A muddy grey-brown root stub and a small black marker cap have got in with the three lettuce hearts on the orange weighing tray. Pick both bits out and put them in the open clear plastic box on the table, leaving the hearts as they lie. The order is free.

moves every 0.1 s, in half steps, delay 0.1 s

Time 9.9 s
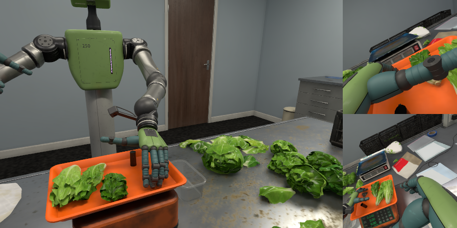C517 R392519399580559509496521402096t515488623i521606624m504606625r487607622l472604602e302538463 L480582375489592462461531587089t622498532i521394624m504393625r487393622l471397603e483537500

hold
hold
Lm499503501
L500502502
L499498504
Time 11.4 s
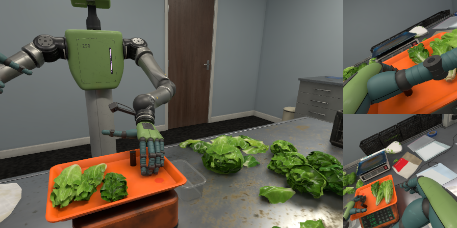C517 R392519399580559509496521402096t515488623i521606624m504606625r487607622l472604602e302538463 L477581390489592462461531587089t622498532i521394624m504393625r488393622l471397603e494547512

L497490508
L500478498
L505470493506498499500
L510466490513494498500
L515462486519490497500
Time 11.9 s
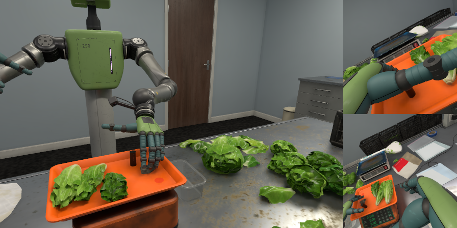C517 R392519399580559509496521402096t515488623i521606624m504606625r487607622l472604602e302538463 L477577391490593465460529587089t622498532i521394624m504394625r488393622l471397603e496546513

L517458485523488494500
L515458486527486495500
L515458486527486495500
L515458484525486494500
L517458487525486494500
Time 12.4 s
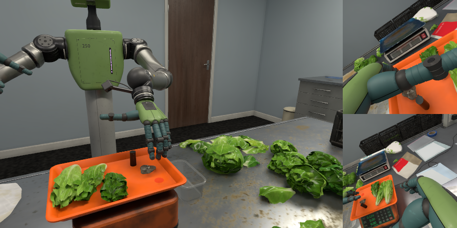C517 R392519399580559509496521402096t515488623i521606624m504606625r487607622l472604602e302538463 L482566388497599486450510586089t622498532i521394624m504394625r488393622l471397603e490532501

L514462490521488496500
L512468492515492496500
L507484495
hold
hold
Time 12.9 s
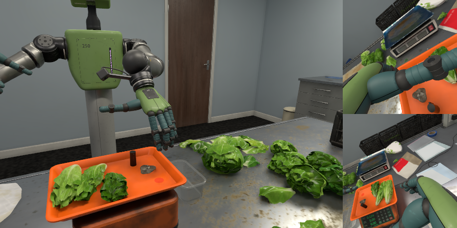C517 R392519399580559509496521402096t515488623i521606624m504606625r487607622l472604602e302538463 L485558386500600500444500583089t622498532i521394624m504394625r488393622l471397603e480518492

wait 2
Lt497506516i499500500m500507500r500502500
Lt481515547i497500500m500533495r500520501l501507503
Lt456520567i496500499m501555473r501552487l505535505
Lt427515566i495500499m502551457r502562458l507559486
Lt413501546m502528460r502542447l507554459
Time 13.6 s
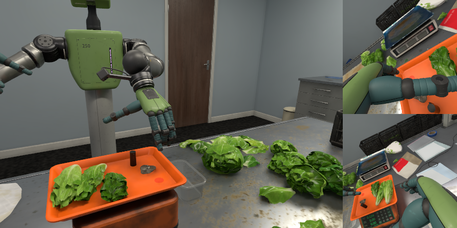C517 R392519399580559509496521402096t515488623i521606624m504606625r487607622l472604602e302538463 L485558386500600500444500583083t594516590i518396624m504440609r488432617l473421610e480518492

Lr502514461l505528456
Lm500503492r501502486l505505470
Lt489497501m500500495r500500494l503499490
Lt496497501i500502500m500500496r500500497l501499495
L495504503497498504500t497492501i500508500
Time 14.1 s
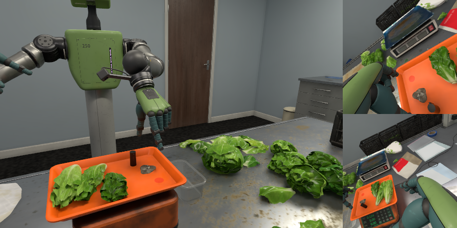C517 R392519399580559509496521402096t515488623i521606624m504606625r487607622l472604602e302538463 L485558386500600500444500583070t518512623i515398625m506457577r490460569l478462562e481518492

L492506509493494507500t499489501i500510500
L492508513490492510500t500488501
L492510513490492512500t500490498i500508491
L492510511489490514500t500489492i500511484
L492508511487490514500t500488484i501511483e525524521
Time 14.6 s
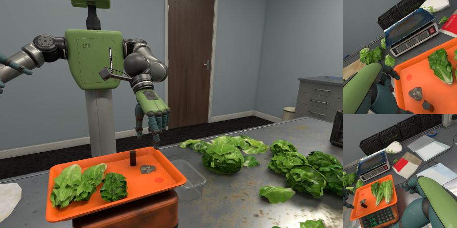C517 R392519399580559509496521402096t515488623i521606624m504606625r487607622l472604602e302538463 L483560388492599492439501579046t515496624i515415621m506457574r490460566l479461560e486526496

L494508511488490512500t500490485i501509490
L494508511490492512500t501491490i502509497
L492508509489492514500t501490496i500504500
L494506509487490514500t500497500i500501500
L494508509488490512500t500495498i501507498m500500498r500500498l500499498
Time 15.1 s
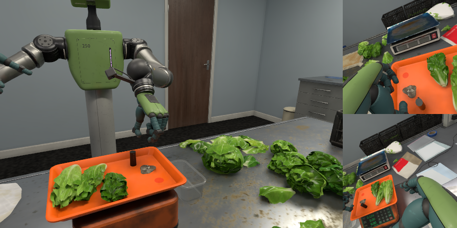C517 R392519399580559509496521402096t515488623i521606624m504606625r487607622l472604602e302538463 L481562390482597481433502574024t516481607i517428608m506457574r490460566l479461560e491531501

L492510509488490512500t500498499i500502500m501500500r500500499l501500500
L494510511487490514500t501498499i500501500m500500501
L492510513489492514500t500501500i500499500m500500501r500500501l500500501
L492508511490492512500t500499500i500499500
L492508511488490512500t500499500
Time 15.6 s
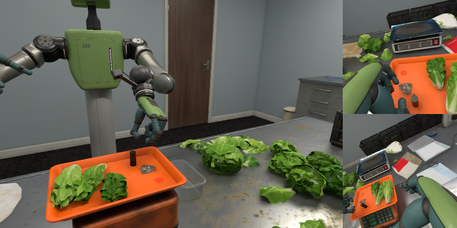C517 R392519399580559509496521402096t515488623i521606624m504606625r487607622l472604602e302538463 L478564393472590467425501566019t517477606i517431607m506457574r490460566l479461560e494541508

L490510510490492510500
L490510510493496507500
L495504505497498506500
L500502502500498502500
hold
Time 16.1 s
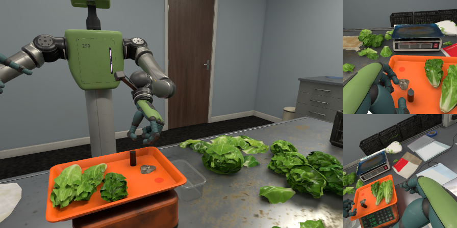C517 R392519399580559509496521402096t515488623i521606624m504606625r487607622l472604602e302538463 L476566395467585459422500562018t517476606i517430607m506457574r490460566l478461560e494545511

hold
L493508493
L488516486
L485520483
L485518483
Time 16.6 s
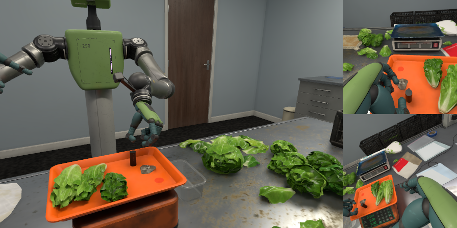C517 R392519399580559509496521402096t515488623i521606624m504606625r487607622l472604602e302538463 L474568393468586459422500562018t517476606i517430607m506457574r490460566l478461560e491546509

L486520485
L488522488
L493526493
L496522497
L498514500
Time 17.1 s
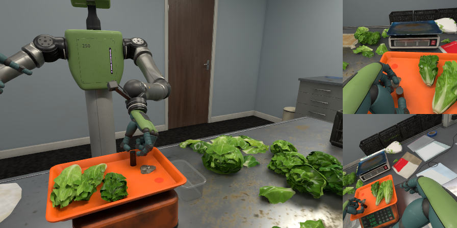C517 R392519399580559509496521402096t515488623i521606624m504606625r487607622l472604602e302538463 L472573390468586459422500562018t517476606i517430607m506457574r490460566l478461560e488546508

hold
hold
hold
Lt501495500i501505500
hold
hold
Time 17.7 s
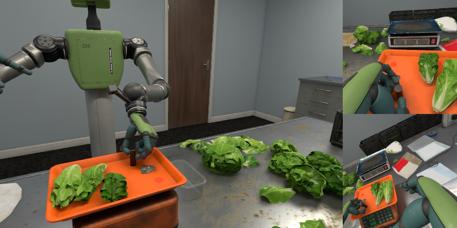C517 R392519399580559509496521402096t515488623i521606624m504606625r487607622l472604602e302538463 L471575390468586459422500562013t517473606i518434608m506457574r490460566l478461560e487547508

Li500505500
Lt500499500i500505500
Lt500498500i500505500
Lt500497500i501505500
Lt500496500i501505500
